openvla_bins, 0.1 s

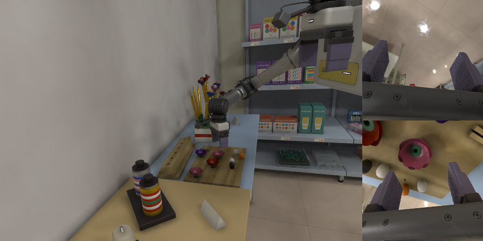R 181 100 1069, 9 95 30, -29 -26 92, 70. L 302 -125 493, 9 95 30, -1 -30 95, 94. Base. Camera 525, -9 -95 -30

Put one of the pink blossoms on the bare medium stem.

128 133 127 128 128 128 191 128 128 128 128 128 128 255 128 128 128
